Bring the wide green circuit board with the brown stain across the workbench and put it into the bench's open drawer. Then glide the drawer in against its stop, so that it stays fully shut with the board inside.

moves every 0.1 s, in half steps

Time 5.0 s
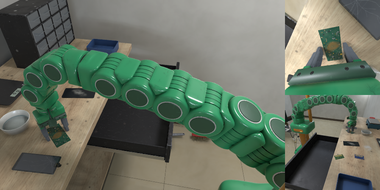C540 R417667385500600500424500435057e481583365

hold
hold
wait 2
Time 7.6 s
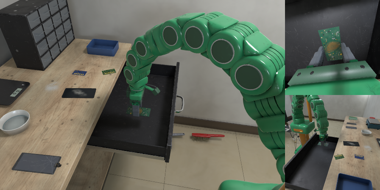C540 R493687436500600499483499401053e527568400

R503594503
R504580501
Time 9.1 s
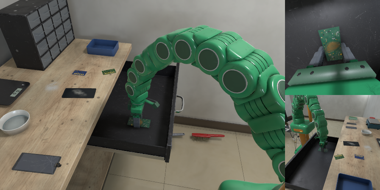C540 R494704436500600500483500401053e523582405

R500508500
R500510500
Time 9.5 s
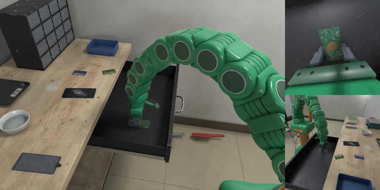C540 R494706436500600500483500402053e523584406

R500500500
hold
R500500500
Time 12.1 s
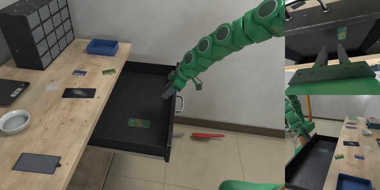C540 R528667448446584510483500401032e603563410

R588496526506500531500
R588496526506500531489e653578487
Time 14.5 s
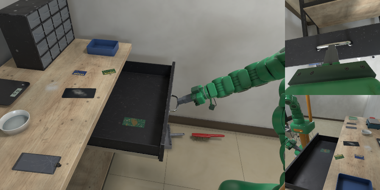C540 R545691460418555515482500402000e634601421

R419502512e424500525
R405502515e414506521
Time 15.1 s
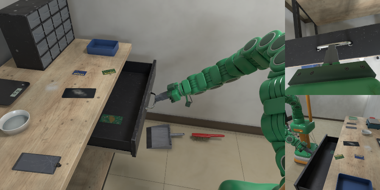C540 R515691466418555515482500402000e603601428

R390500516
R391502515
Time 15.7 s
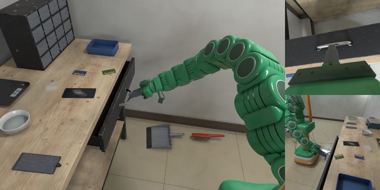C540 R481691472417555515483500401000e568603428

R422502510
R432502508
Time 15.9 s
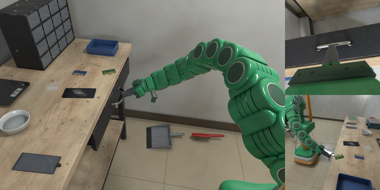C540 R473691473417555515483500401000e559604428

R449502505
R465502504
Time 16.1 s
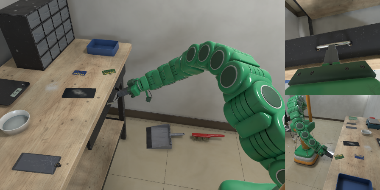C540 R467691474417554515483500401000e553605427

R482502501
hold
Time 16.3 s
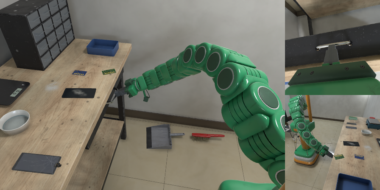C540 R464690474417554515483501401000e551606427

R500502500
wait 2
R496502501
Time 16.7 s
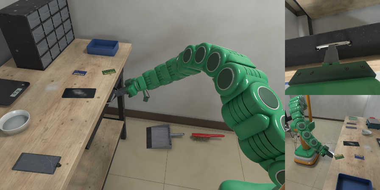C540 R464690474417554515483501402000e551606427

R492502503
R489502503
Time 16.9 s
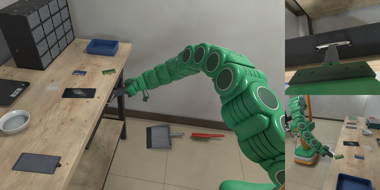C540 R464690475417554515483501401000e550606427

R489504503
R490504501
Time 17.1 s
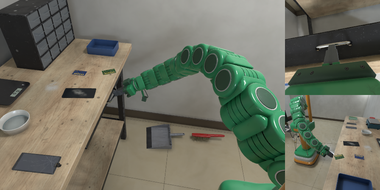C540 R462691475417554515483501401000e549607426

R490502501
R490498501
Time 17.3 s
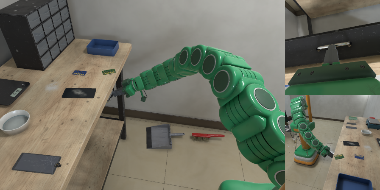C540 R461691475417554515483500401000e548607426

R489498503
R487498501
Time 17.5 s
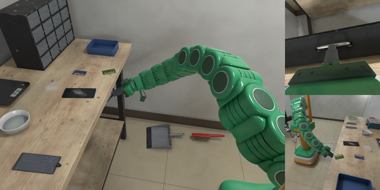C540 R460691475417554515483500401000e546607426

R489498503
R500498500
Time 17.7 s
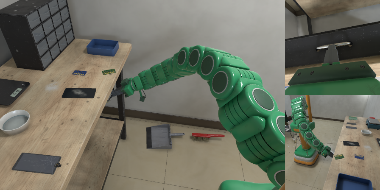C540 R460691475418555515483500402000e546607426

hold
hold
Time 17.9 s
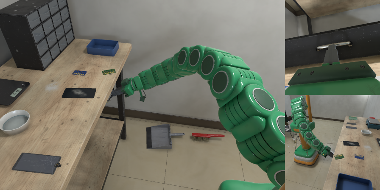C540 R460691475417554515483500401000e546607426

hold
hold
hold
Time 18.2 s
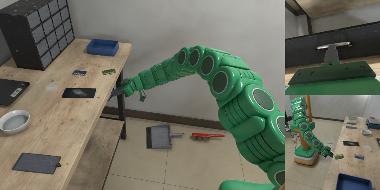C540 R460691475417554515483500402000e546607426

R517496497
R535494493500500500520
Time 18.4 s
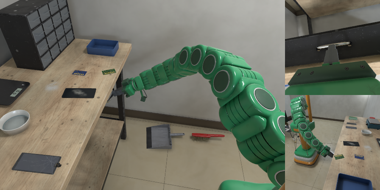C540 R462690475417554515483501402000e548607426

R552488490
R565484486499500499540
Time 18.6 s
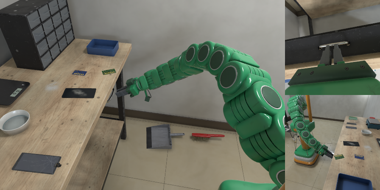C540 R468689474417554515482500402020e554605426

R575474488500498500540
R578466488500498500540
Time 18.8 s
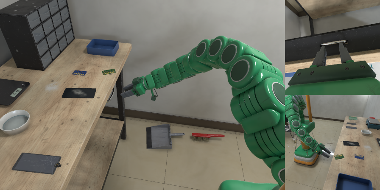C540 R477686473417554515482501402049e563601427

R571472486497498500540
R559474489500498500538
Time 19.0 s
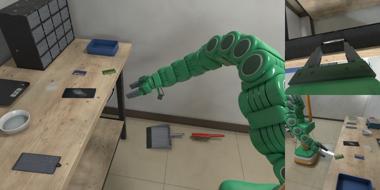C540 R484683471417554515482500402078e572598427

R545482492
R530490496499500499500
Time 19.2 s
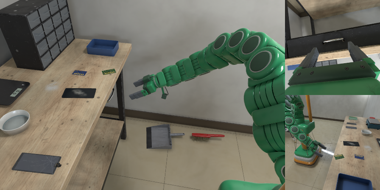C540 R488681470417554515483501402094e578596427

R516496499
R506498500
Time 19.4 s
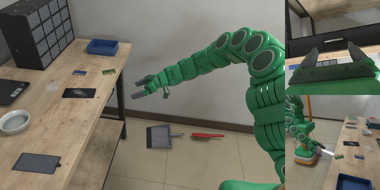C540 R489681470417554515482500402094e579595427

hold
hold
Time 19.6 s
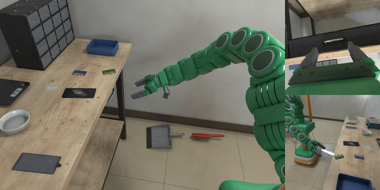C540 R489681470417554515483500402094e579595427

hold
hold
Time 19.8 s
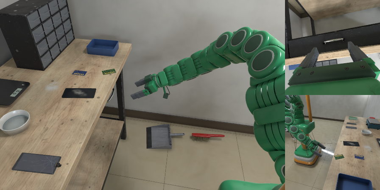C540 R489681470417554515483500402094e579595427

hold
hold
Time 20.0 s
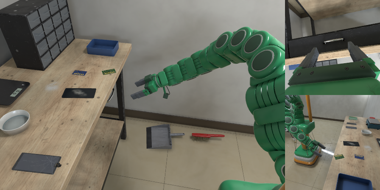C540 R489681470417554515483500402094e579595427

hold
hold
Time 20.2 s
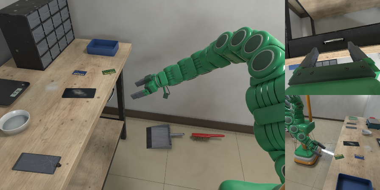C540 R489681470417554515483500402094e579595427

done
